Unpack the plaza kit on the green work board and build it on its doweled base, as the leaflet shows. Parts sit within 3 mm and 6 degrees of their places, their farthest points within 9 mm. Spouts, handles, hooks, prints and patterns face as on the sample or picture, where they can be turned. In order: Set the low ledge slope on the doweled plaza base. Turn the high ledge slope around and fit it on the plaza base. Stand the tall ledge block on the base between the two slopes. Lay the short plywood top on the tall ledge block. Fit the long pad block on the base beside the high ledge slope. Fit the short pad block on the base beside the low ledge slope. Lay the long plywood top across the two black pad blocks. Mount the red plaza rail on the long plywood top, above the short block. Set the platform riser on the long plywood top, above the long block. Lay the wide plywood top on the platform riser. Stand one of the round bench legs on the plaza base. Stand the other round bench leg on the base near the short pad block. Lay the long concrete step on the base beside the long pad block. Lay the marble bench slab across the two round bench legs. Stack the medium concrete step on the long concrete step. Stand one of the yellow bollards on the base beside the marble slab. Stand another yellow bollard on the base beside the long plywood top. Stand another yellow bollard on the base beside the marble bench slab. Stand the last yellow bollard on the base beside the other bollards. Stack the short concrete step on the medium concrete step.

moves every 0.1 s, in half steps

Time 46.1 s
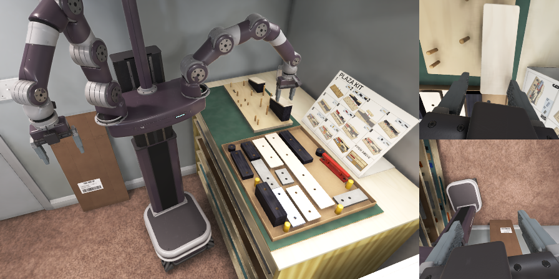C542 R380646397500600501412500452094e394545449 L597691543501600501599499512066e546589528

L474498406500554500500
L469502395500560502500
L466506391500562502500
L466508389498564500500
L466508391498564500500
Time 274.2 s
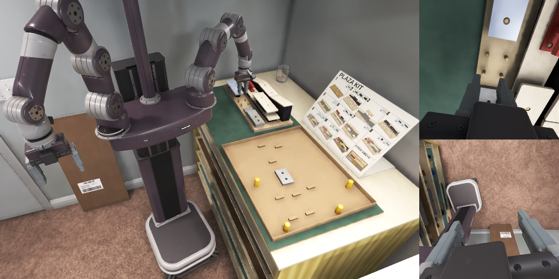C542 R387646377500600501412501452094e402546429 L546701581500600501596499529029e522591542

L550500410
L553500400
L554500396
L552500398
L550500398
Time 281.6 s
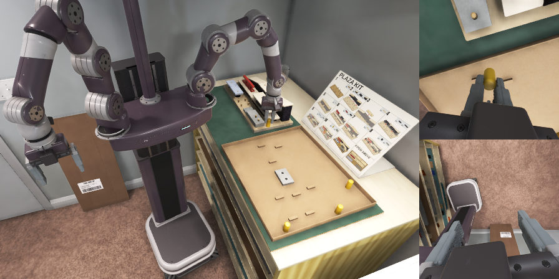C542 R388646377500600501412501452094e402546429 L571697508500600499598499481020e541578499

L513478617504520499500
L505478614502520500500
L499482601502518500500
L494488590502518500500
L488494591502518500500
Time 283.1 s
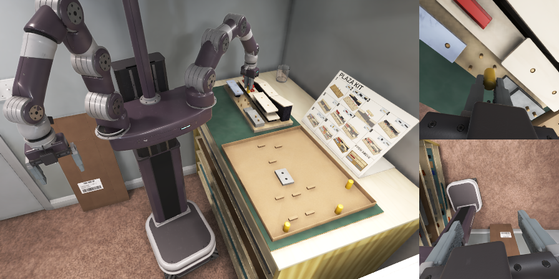C542 R387646377500600501412501452094e402546429 L553697588500600499574500433020e525592543

L478556542504508501500
L489552519504504501500
L497538504
L500520498
hold
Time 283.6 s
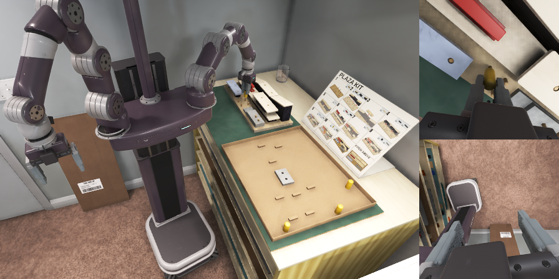C542 R388646377500600501412501452094e402546429 L551707592500600501572501431020e525603548

hold
hold
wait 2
L501496494
hold
hold
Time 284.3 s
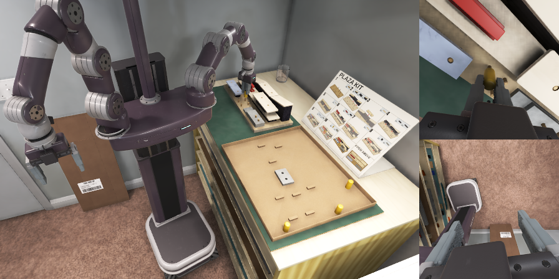C542 R388646377500600501412501452094e402546429 L551707591500600501572501431020e525602547

L499498496
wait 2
L498502498
L499506496
L499508496500500498500
L499506496
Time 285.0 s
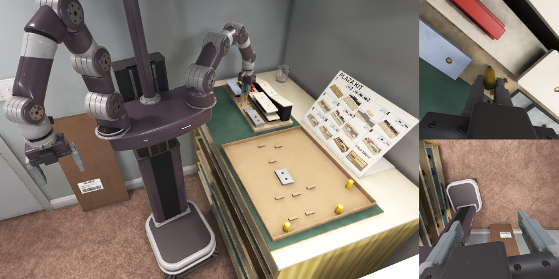C542 R388646377500600501412501452094e402546429 L551708591500600501572500431020e525603548

L498508498
L498508498
L498508498
L499508496
L499508496
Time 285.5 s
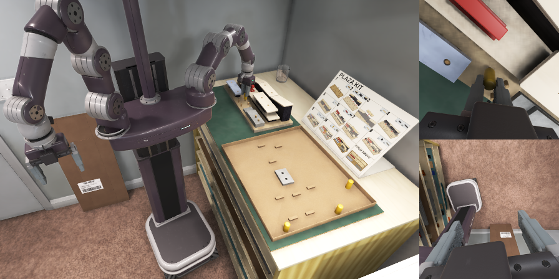C542 R388646377500600501412501452094e402546429 L551711591501600501572500431020e525605548

L501510496
L499512496
L499514496
L499514496
L499514496
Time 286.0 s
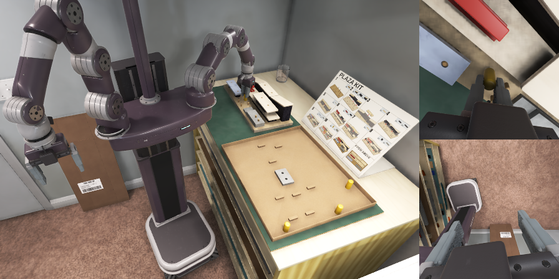C542 R387646377500600501412501452094e402546429 L551713591501600501572500431020e525607548

L499514496
L499516496
L499516496
L499514496
L499510496
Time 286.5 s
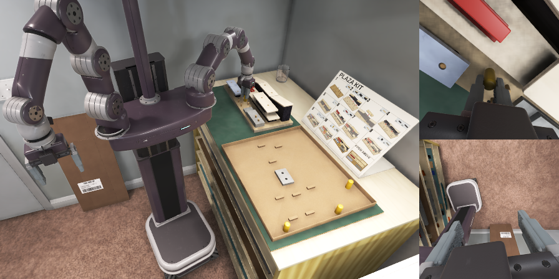C542 R387646377500600501412501452094e402546429 L551715591501600501572500431020e525608549

L499506496
L499500496
hold
L499498496
hold
hold
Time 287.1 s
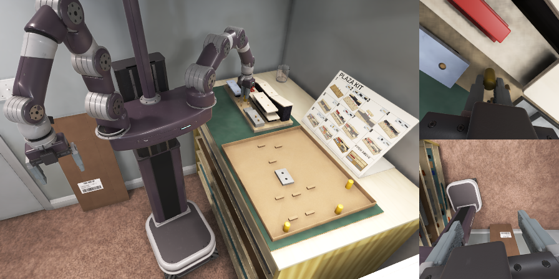C542 R388646377500600501412500452094e402546429 L551715591501600501572500431020e525608549

L499498496500500500510
L499498496500500500508
hold
hold
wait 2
L500486498
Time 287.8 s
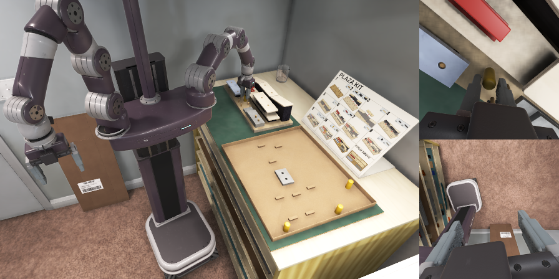C542 R388646377500600501412501452094e402546429 L551715591501600501572500431028e525608549

L500472498
L498452498
L499440496
L498446498
L498462498
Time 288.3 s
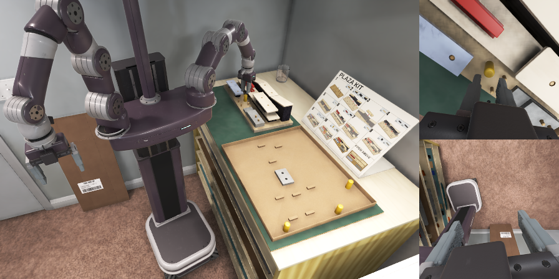C542 R387646377500600501412500452094e402546429 L551703591501600501572500431028e524599546

L498480498
L500492498
hold
hold
B501500500
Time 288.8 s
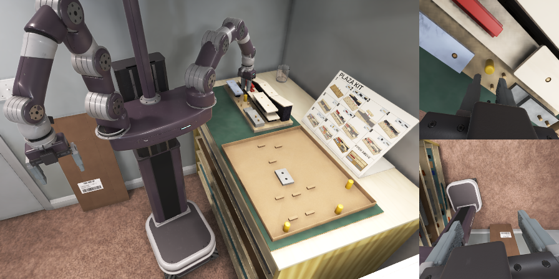C542 R388646377500600501412500452094e402546429 L551701591501600501572500431028e524597546

B508499500
B522497500
B537494500
B549492500
B556491500
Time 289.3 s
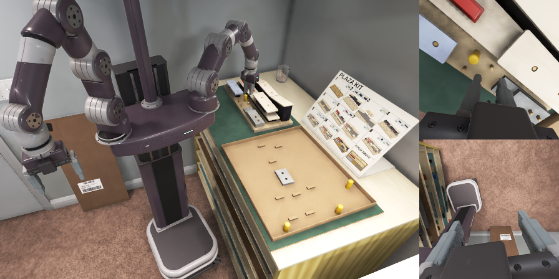C542 R392645365500600500412500452094e406546415 L555702579501600501572500431028e529597533

L501496492500500500500 B558491500
B553492500
B542494500
B528496500
B513498500
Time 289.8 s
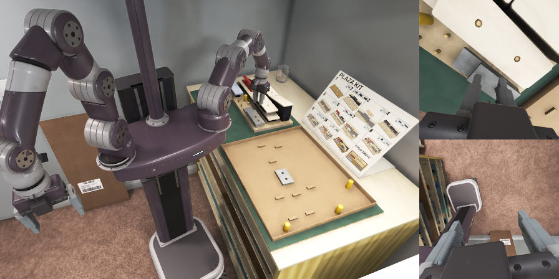C542 R401646339500600501412501452094e415546393 L565701553500600501572500431028e537598510

hold
hold
hold
hold
hold
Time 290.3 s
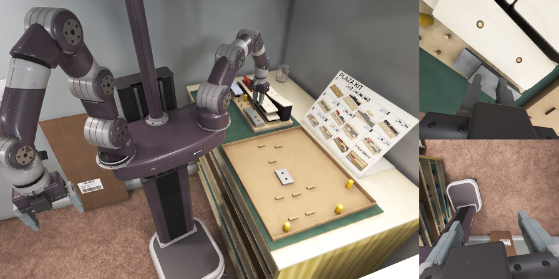C542 R401645341500600501412500452094e415546392 L564701555501600500572500431028e537598509

hold
hold
hold
L502500488
L510500471
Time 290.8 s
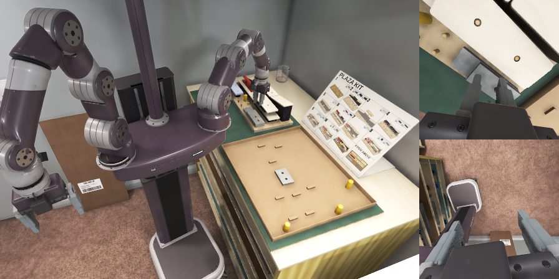C542 R401646340500600501412501452094e415546392 L565702553501600500572500431028e537597509

L520500442502498500500
L527500417502496500500
L533502399500494500500
L536502394498494500500
L538504392498496500500
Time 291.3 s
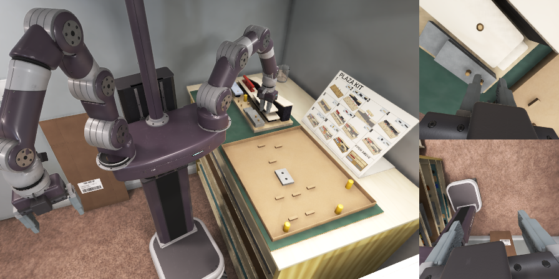C542 R401646340500600501412500452094e415546392 L572702532501600501575500434028e544591499

L539504390498496500500
L537506390498494500500
L539506390500494500500
L538504392500496500500
L539504390498496500500
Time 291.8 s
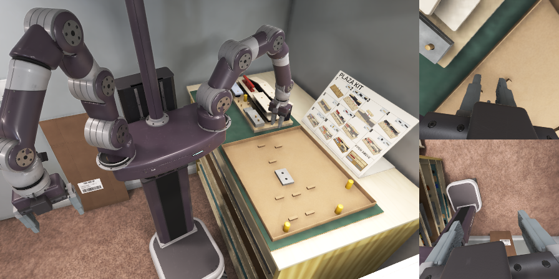C542 R401646340500600501412500452094e415546392 L582704504500600502578501437028e553587483

L537506390498494500500
L538506392
L539504390498496498500
L539504390498494498500
L538506392498494500500
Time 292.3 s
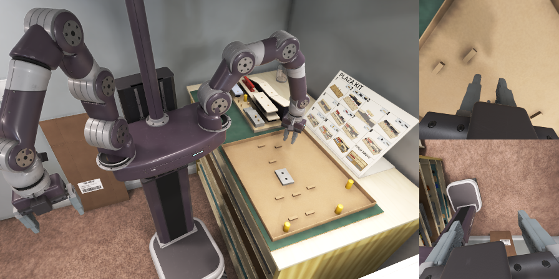C542 R401646340500600501412500452094e415546392 L592706475501600501580500440028e561587465

L538506392498496500500
L541504390498496498500
L539504390498494498500
L539504390498494500500
L538506392498494500500
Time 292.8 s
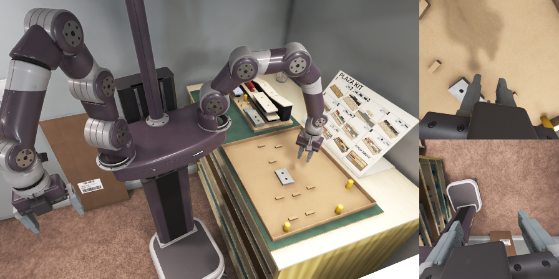C542 R401646340500600501412500452094e415546392 L603708447501600501583500444028e566591447

L540506392
L540504392498496498500
L539504390498494500500
L539504390498494500500
L538506392498496498500
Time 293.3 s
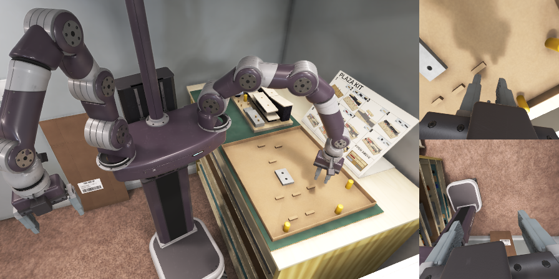C542 R401646339500600501412501452094e415546392 L612709421500600501585500448028e570599429

L538506394498496498500
L537504400498496500500
L534502412498496500500
L525502435498496498500
L513500459
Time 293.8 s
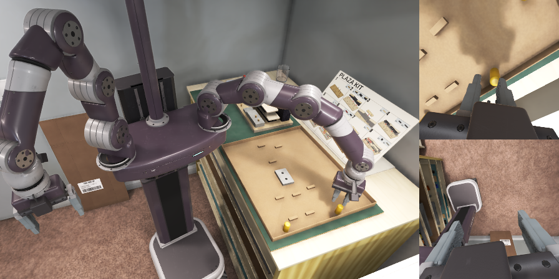C542 R401646339500600501412501452094e415546392 L621711395500600501587500451028e571611416

L506498483
L501498496
hold
hold
hold
hold
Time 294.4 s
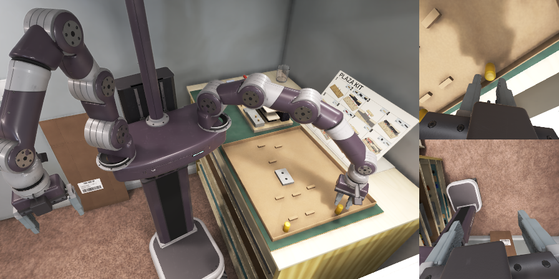C542 R401646339500600501412501452094e415546392 L622711391501600500588499452028e571613415

L497498504
hold
hold
hold
L500510502
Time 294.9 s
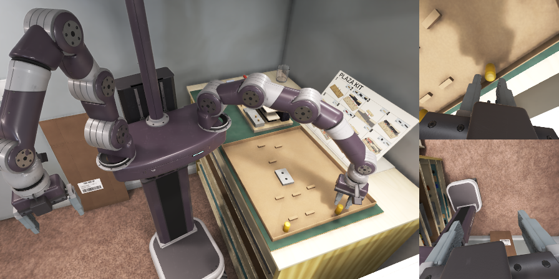C542 R401646339500600501412501452094e415546392 L622711392501600500588499452028e571612415

L500520500
L500528500
L500528502498500500500
L500520502
L498510502
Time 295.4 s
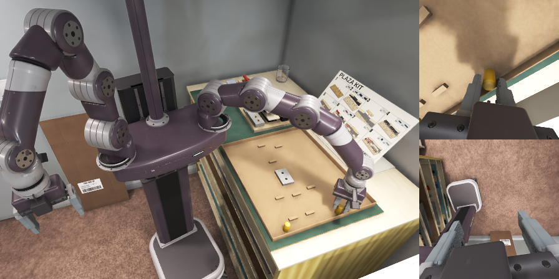C542 R401646339500600501412501452094e415546392 L623718392501600500588499452028e572618415

L498502502500500500500
hold
L498498500
hold
L498498500500500500472
hold
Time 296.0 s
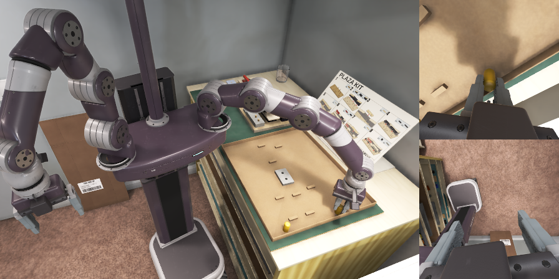C542 R401646339500600501412501452094e415546392 L623719392501600500588499452020e572619415

hold
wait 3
L498488502
L498474502
L498456502
L498446502
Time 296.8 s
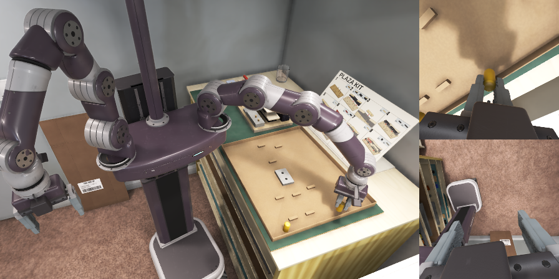C542 R401646339500600501412501452094e415546392 L623712392501600500588499452020e571615415

L498450502
L496466501
L498482502
hold
hold
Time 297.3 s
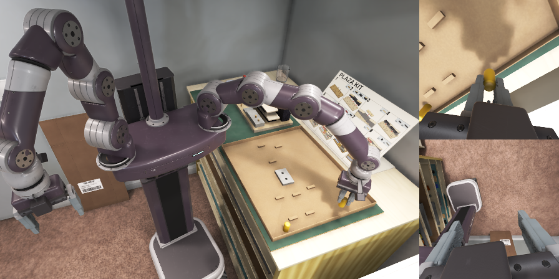C542 R401646339500600501412501452094e415546392 L623706392501600500588499452020e571609416

hold
B499500500
B491499500
L496498501 B477497500
B461494500
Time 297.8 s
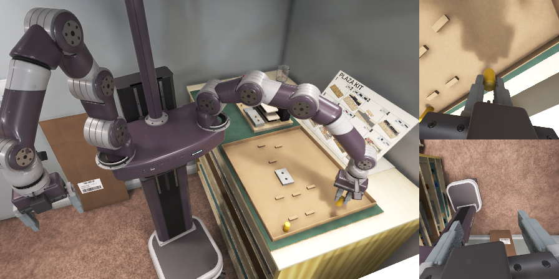C542 R399646343500600502412500452094e413546396 L620708395500600501588500452020e568609419

B450493500
B446492500
B448493500
B457494500
B471496500
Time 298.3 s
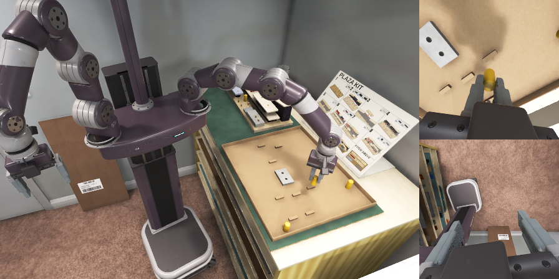C542 R381645367501600500412501452094e397546416 L602705419501600499588499452020e553609440

B488498500
hold
hold
hold
hold
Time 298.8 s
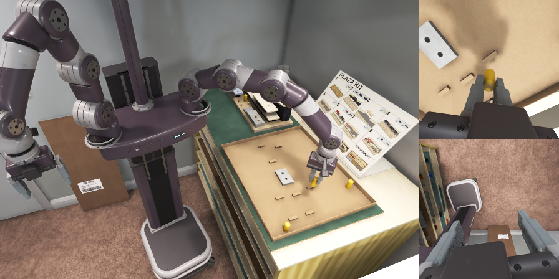C542 R382646365500600501412501452094e396546419 L603707417500600500588500452020e551609442

hold
hold
hold
hold
L496498512
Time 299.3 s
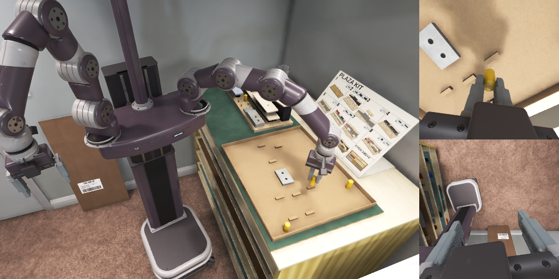C542 R381646366500600501412501452094e395546419 L603707418501600500588499452020e551609442

L490494531
L480490560500502500500
L471486583500504500500
L467484599500506500500
L466484606502506500500
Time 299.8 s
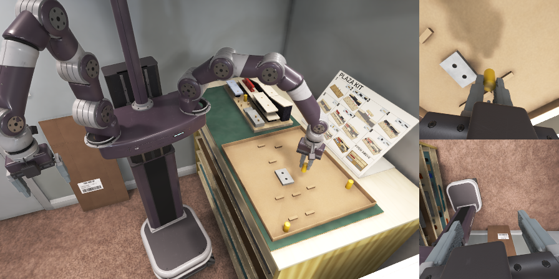C542 R381646366500600501412501452094e395546419 L597704438501600499586499449020e550599451

L465486610502504500500
L465486610502504500500
L465486610502506502500
L465486610502506502500
L465484610500504500500
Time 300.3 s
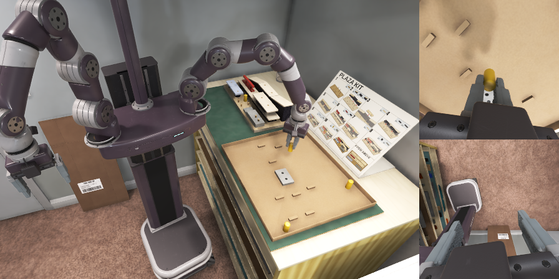C542 R381646366500600501412501452094e395546419 L589701466501600500584499445020e547589468

L463484612502504500500
L465486612502506500500
L465486610502506502500
L465486610502506500500
L465486610502506500500
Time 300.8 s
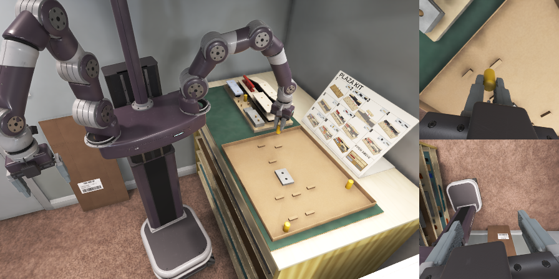C542 R381646366500600501412501452094e395546419 L580698496501600500581499441020e541583486

L465486610
L465484610502504500500
L465486610502506500500
L465486612502506500500
L467488613502506502500
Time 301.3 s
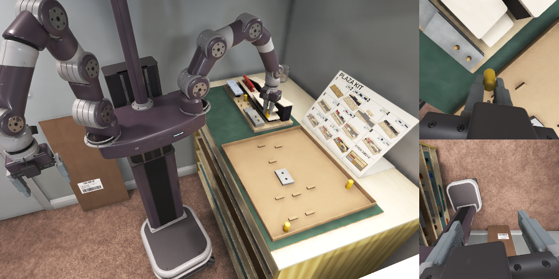C542 R381646366500600501412501452094e395546419 L571694525501600500578499438020e534582503

L467490611502506502500
L467492611502506500500
L465494610502504500500
L465496612502504500500
L465496612502506500500
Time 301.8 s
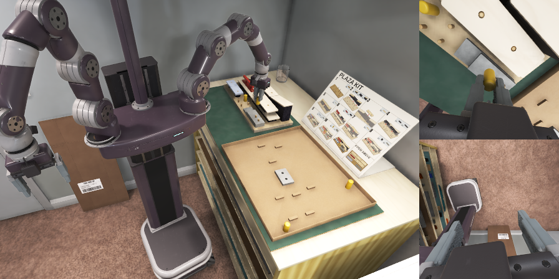C542 R381646367500600501412501452094e395546419 L562693554500600500575499434020e528586518

L465498612502506500500
L468500609502504500500
L472510593502504500500
R498500498 L476524574
L486544547504502501500
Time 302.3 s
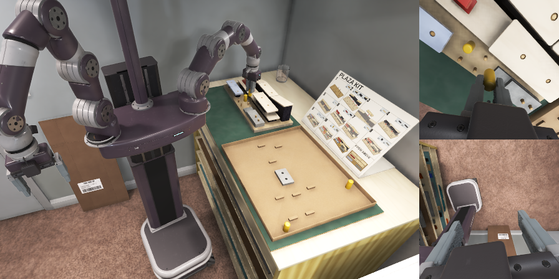C542 R381646367500600501412501452094e395546419 L555697578500600500573500431020e523596532

L493558521
L497554506
L500538500
L500516498
hold
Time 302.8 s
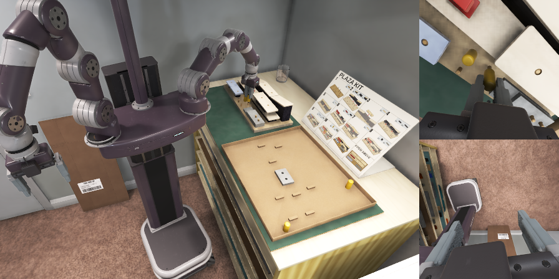C542 R381646367500600501412500452094e395546419 L555707580500600501573501431020e524606535

hold
hold
hold
L501498496
L501498494
hold
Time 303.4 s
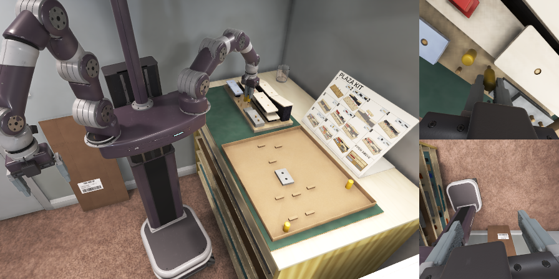C542 R381646367500600501412500452094e395546419 L555707580500600501573501431020e524606535

hold
hold
L498500498
L498504500
L498506500498500500500
L496506499
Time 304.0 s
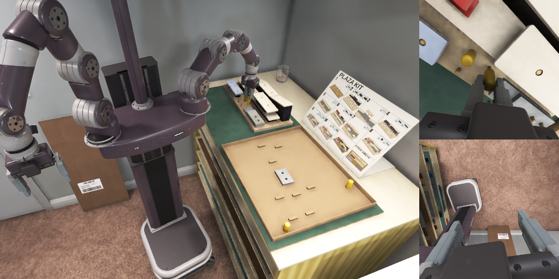C542 R381646367500600501412501452094e395546419 L555708580500600500572500431020e524607536

L498508498
L498508498
L500508498
L498508498
L499508496
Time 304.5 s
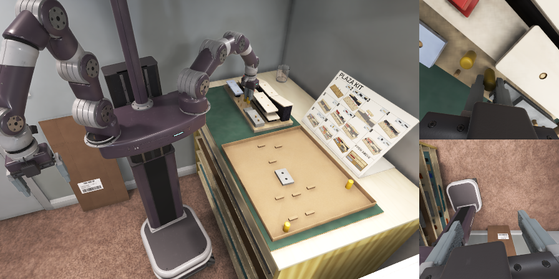C542 R381646367500600501412501452094e395546419 L555711580500600500572500431020e524609536

L499510496
L499512496
L499514496
L498516498
L498518498
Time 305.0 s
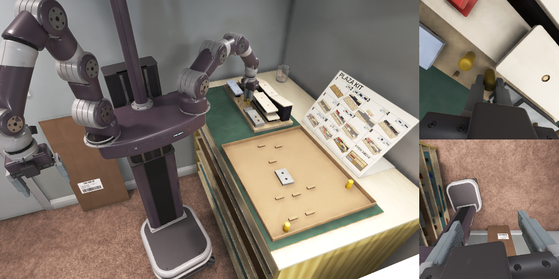C542 R381646366500600501412501452094e395546419 L555713580500600500572500431020e524611536

L499518496
L499518496
L499518496
L498518498
hold
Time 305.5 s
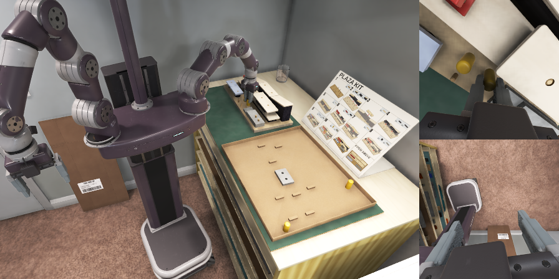C542 R381646366500600501412501452094e395546419 L555715580500600500572500431020e524613537

L499508496
L499502496
L499500496
L498498498
hold
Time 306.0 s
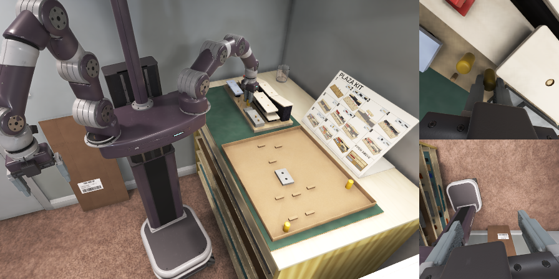C542 R381646367500600501412500452094e395546419 L555715580500600500572500431020e524612537

hold
L499498496500500500510
L499498496500500500508
L498498498
hold
hold
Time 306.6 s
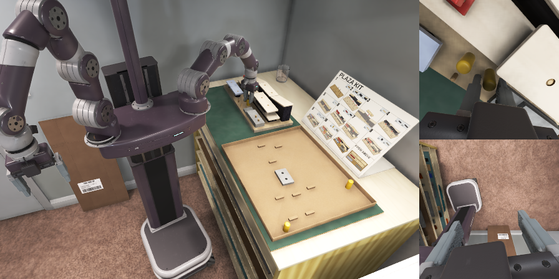C542 R381646367500600501412501452094e395546419 L554715580500600500572500431028e524612537

hold
L498484498
L501468496
L501446490502500500500
L501434478
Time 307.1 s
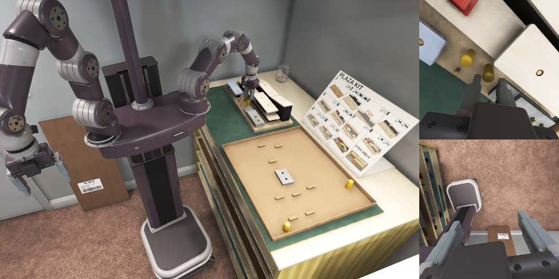C542 R381646367500600501412500452094e395546419 L555707579500600501573501431028e524607535

L505444450
L510464421500498500500
L515484399500496500500
L517498387500496500500
L515504383498496500500
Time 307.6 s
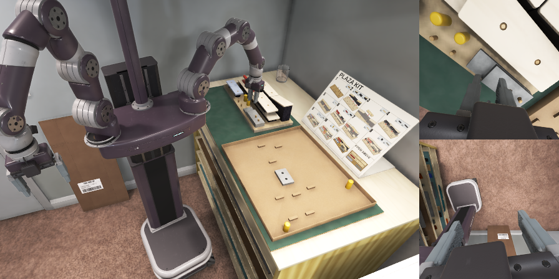C542 R381646367500600501412500452094e395546419 L558701556501600502574501433028e526592524

L515506383498496500500
L515506383498496500500
L515506383500496500500
L513504383498496500500
L514506381498496500500
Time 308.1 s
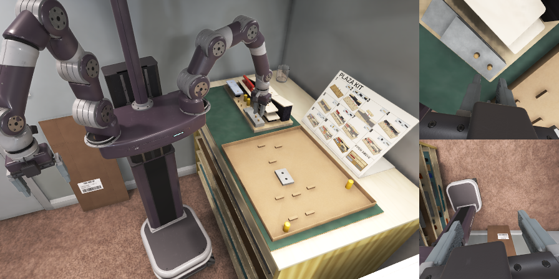C542 R381646367500600501412500452094e395546419 L562703526501600501577500436028e532585509

L511506382498496500500
L511506382498496500500
L511504382498496500500
L509506382498496500500
L509506382498496500500
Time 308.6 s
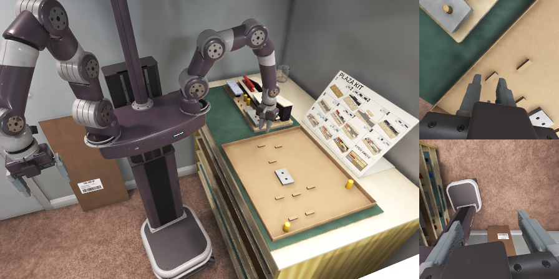C542 R381646366500600501412500452094e395546419 L565705496501600501579500439028e538583490

L509506382498496500500
L507506384498496500500
L507506384498496500500
L505506384498496500500
L503504381498496500500
